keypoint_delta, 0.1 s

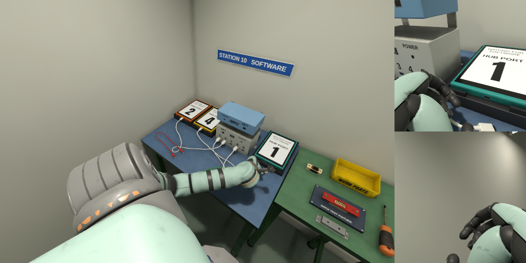R 502 413 -2, 44 54 72, 86 -48 -17, 14, tips 14 21 91, 14 58 91, 5 36 63. L 265 623 420, 65 75 8, 12 0 -99, 15, tips 14 -20 90, 14 -59 92, 5 -36 62. Base. Head 55 42. Camera 671, -2 68 73, 100 4 0

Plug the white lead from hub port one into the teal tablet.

R500500500504498499496502501t500500500m500500500 L501499500500501496499501505t500501500i500500500m500500499 B500500500 E500500
